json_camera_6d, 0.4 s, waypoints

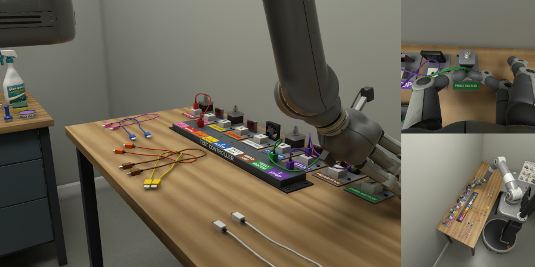R 354 71 794, 65 51 56, 50 25 -83, 4, tips 0 -17 159, 30 94 176, 0 11 161, -30 94 176. Base. Camera 378, -1 -95 -31
{"arm": {"position": [0.354, 0.071, 0.794], "rotation": [0.565, -0.820, 0.093, 0.503, 0.253, -0.827], "gripper": 0.004, "thumb": [0.000, -0.017, 0.159], "index": [0.030, 0.094, 0.176], "middle": [0.000, 0.011, 0.161], "ring": [-0.030, 0.094, 0.176]}, "base": [0.000, 0.000, 0.000]}

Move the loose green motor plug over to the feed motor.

{"arm": {"position": [0.352, 0.074, 0.796], "rotation": [0.566, -0.819, 0.092, 0.503, 0.254, -0.826], "gripper": 0.000, "thumb": [0.000, -0.004, 0.151], "index": [0.030, 0.095, 0.176], "middle": [0.000, -0.009, 0.149], "ring": [-0.030, 0.095, 0.176]}, "base": [0.000, 0.000, 0.000]}
